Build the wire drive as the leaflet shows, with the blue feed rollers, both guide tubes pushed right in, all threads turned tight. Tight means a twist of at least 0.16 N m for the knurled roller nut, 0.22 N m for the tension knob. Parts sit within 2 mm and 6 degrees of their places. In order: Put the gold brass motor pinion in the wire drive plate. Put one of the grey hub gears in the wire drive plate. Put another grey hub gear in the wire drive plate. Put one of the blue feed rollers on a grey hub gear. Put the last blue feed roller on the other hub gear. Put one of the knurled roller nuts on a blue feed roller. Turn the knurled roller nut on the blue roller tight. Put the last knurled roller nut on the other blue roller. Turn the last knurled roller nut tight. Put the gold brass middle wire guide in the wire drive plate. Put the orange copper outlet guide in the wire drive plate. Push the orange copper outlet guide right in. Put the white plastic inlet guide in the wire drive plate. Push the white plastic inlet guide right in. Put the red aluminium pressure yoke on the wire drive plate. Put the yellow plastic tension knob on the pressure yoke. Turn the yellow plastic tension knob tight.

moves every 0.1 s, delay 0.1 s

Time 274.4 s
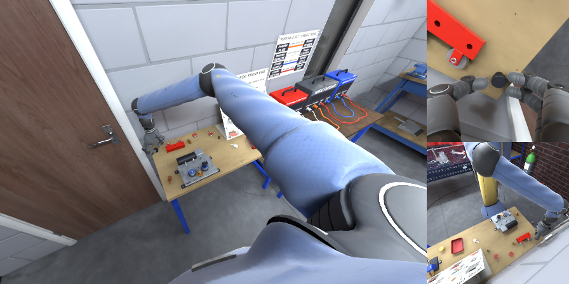C546 R401698424492600505448500415032t500472659i515527660m485527660e502564389

R500500498m500495500
Rt500503500i500495500m500495500
Rt500498499i500495500m500499499
Ri500495500m500500499
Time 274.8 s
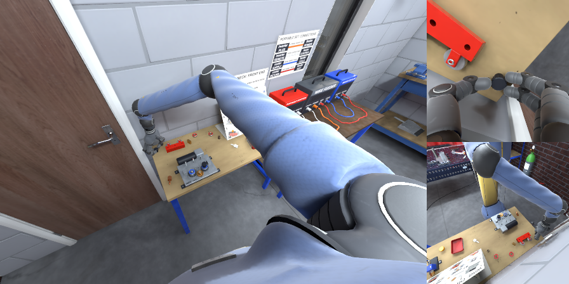C546 R401699424492600505448500415023t500477659i515521660m485522661e502565389

Ri500495500
Rt500499500i500495500
Rt500504499i500499499m500498499
Rt500509497i500497497m500494498
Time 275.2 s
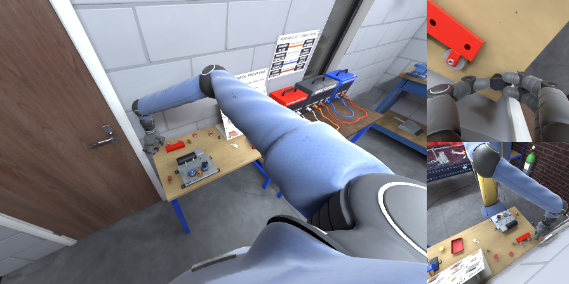C546 R401699424492600505448500415023t500474658i515517660m485522660e502565389

Rt500511495i500494496m500492497
Rt500510496i500492496m500492497
Ri500490495m500491496
Rt500510496
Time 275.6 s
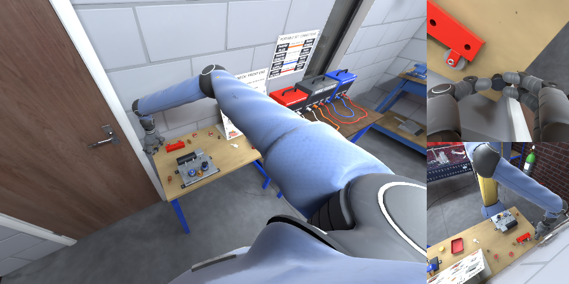C546 R401699424492600505448500415020t500477657i515518660m485520659e502565389

Rt500511495i500489495m500490496
R500497499
R500490499
R501483498501498500500
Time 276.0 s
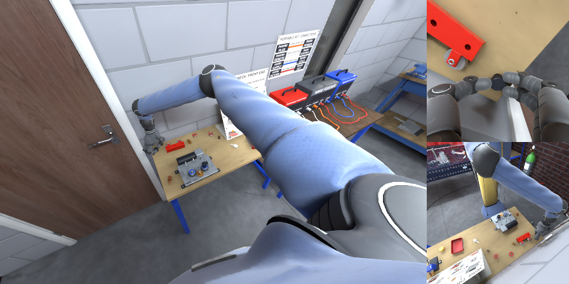C546 R401699424492600505448500415019t500477658i515517660m485520660e502564389

R505479494501491500500
R511479490501483499500e507479505
R516483486501476498500e508475505
R519487483501470497500t500513494i500488494m500489495
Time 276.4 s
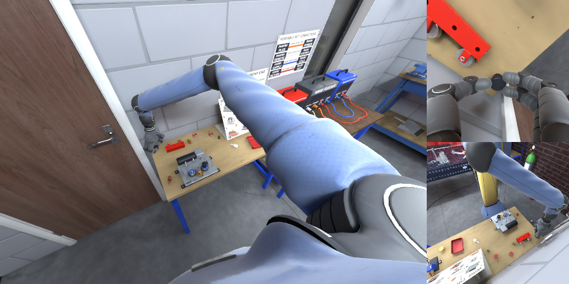C546 R405690420492599505469503405019t500477658i515517660m485520660e507553392

R523490481501465496500t500514493i500487493m500488494
R525490480502463496500t500516492i500485492m500486493
R525490479501462496500
R525490479500461496500e508474500
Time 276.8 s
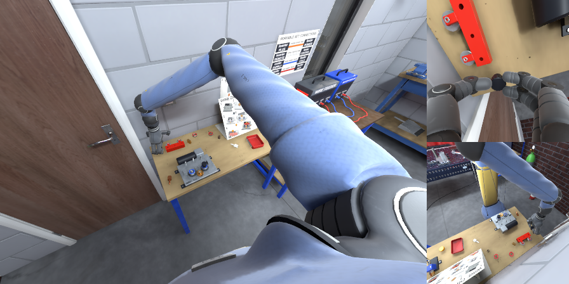C546 R414687413494600505515506401019t500477658i515517660m485520660e511545393

R525490479500461496500e513484502
R525490479500462496500e513488502
R525492480499462496500e513491502
R525492480499462496500e515497503
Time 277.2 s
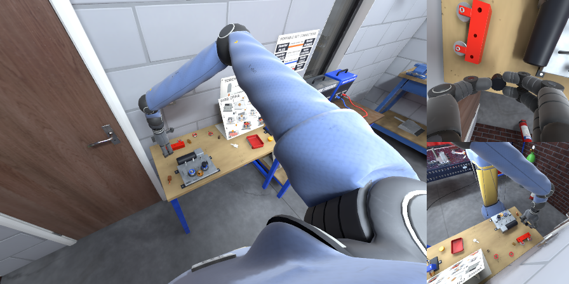C546 R426683404497600503572504431019t500477658i515517661m485520660e519534394

R525492479498462496500e513494502
R525492479498461496500e516499503
R525492479498461496500e514496502
R526494479498462496500e514498502
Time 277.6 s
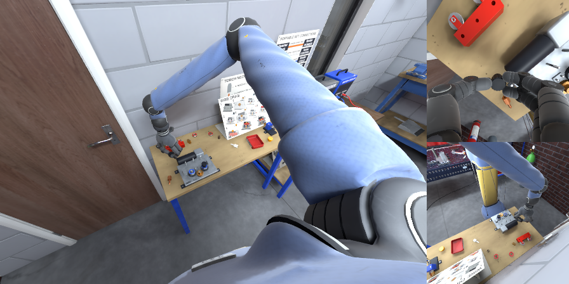C546 R436680397501600501597500474019t500477658i515517661m485520660e525532395

R525494480497462497500e515498502
R525495480497461497500e513495501
R526494480497461497500e518502503
R526495479496462497500e518504503
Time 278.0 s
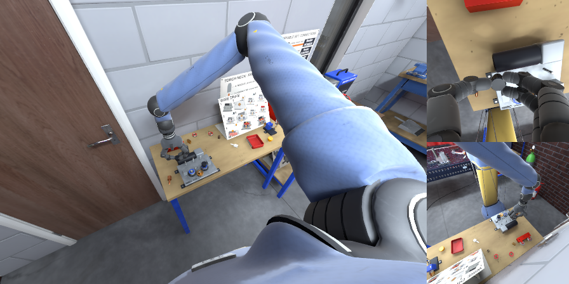C546 R449678388505600500593495537019t500477658i515517661m485520660e533530396

R526496479496462498500
R525496480496462498500e515498501
R524495481496464498500e518504502
R523497482496467499500e516503501
